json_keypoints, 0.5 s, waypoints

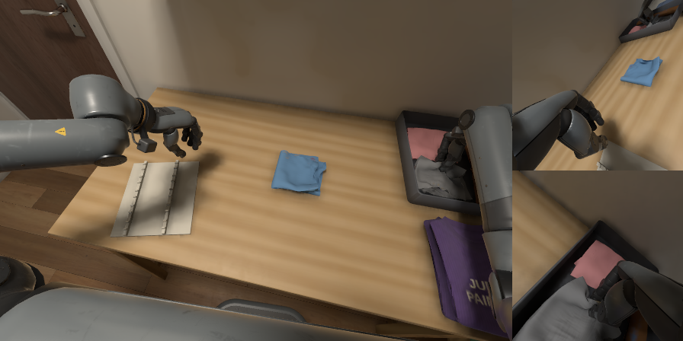R 601 -468 31, -24 0 -97, 96 -13 -24, 0, tips 14 31 124, 23 46 124, 6 49 126, -13 48 121. L 465 226 146, 1 0 -100, -86 50 -1, 18, tips 17 -30 123, 25 -63 124, 6 -64 124, -14 -64 121. Base. Head 8 55. Camera 121 10 580, 57 8 -82, 14 -99 0
{"right": {"points": [630.7, -468.7, 147.7, 591.7, -466.8, 33.7, 611.1, -469.4, 28.9], "thumb": [14.5, 31.0, 123.7], "index": [23.4, 46.3, 123.5], "middle": [5.6, 48.9, 125.5], "ring": [-12.6, 47.7, 120.8]}, "left": {"points": [463.8, 226.5, 266.1, 449.0, 235.8, 145.9, 481.5, 216.8, 146.3], "thumb": [16.7, -29.5, 123.2], "index": [25.0, -63.3, 124.4], "middle": [5.6, -64.1, 124.3], "ring": [-14.1, -63.7, 121.1]}, "base": [0.0, 0.0, 0.000], "head": [0.139, 0.961]}

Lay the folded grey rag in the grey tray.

{"right": {"points": [650.6, -467.5, 141.5, 598.4, -469.7, 33.1, 617.0, -470.1, 25.9], "thumb": [18.8, 50.6, 117.6], "index": [22.6, 38.4, 120.2], "middle": [5.6, 41.9, 121.9], "ring": [-12.4, 47.7, 120.8]}, "left": {"points": [464.0, 226.5, 266.0, 449.2, 235.7, 145.8, 481.6, 216.8, 146.2], "thumb": [16.9, -29.1, 123.0], "index": [25.0, -63.7, 124.4], "middle": [5.6, -64.5, 124.1], "ring": [-14.4, -64.1, 121.3]}}
